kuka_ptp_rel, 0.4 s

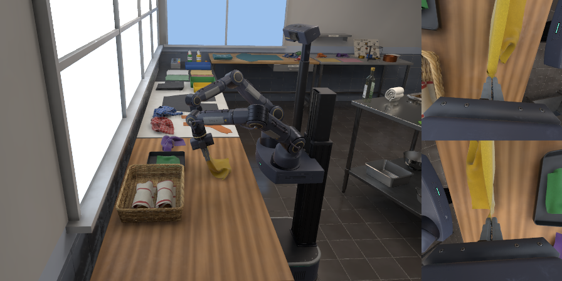R joints -19 53 12 63 -19 90 -55, 496 -10 156, -29 0 -96, 96 0 -29, 2. L joints 23 46 44 75 -43 95 -63, 496 230 136, -30 0 -95, -95 0 30, 2. Torso joints 490. Base. Camera 616 1813 905, -8 -92 -39, -100 8 2

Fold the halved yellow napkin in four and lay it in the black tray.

R: PTP_REL {A1 0.93, A2 6.49, A3 -0.52, A4 -9.26, A5 -0.26, A6 3.67, A7 -2.89}
R: GRIP(0.0)
L: PTP_REL {A1 -2.90, A2 6.13, A3 -2.20, A4 -8.96, A5 -1.66, A6 2.80, A7 -3.12}
L: GRIP(2.0)
